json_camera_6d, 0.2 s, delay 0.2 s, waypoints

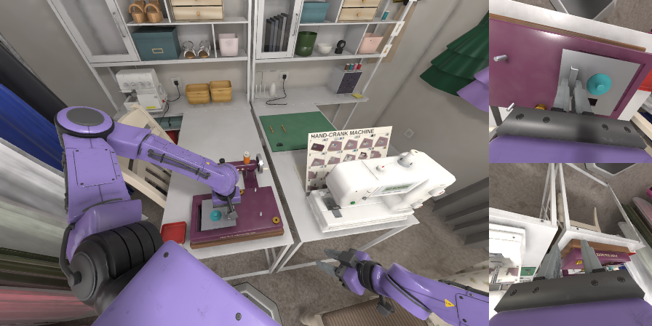R 261 311 527, -40 23 89, -74 50 -45, 40. L -63 185 644, 0 67 74, -99 11 -10, 12. Base. Camera 720, 0 -68 -74
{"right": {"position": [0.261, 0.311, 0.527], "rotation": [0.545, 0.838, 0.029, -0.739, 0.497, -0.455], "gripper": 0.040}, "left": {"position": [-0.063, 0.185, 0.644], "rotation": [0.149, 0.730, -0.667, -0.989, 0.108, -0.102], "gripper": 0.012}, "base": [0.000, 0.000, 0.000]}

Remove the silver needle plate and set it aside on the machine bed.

{"right": {"position": [0.261, 0.312, 0.527], "rotation": [0.542, 0.840, 0.035, -0.739, 0.496, -0.456], "gripper": 0.040}, "left": {"position": [-0.018, 0.180, 0.648], "rotation": [0.147, 0.730, -0.668, -0.989, 0.109, -0.099], "gripper": 0.000}, "base": [0.000, 0.000, -0.001]}
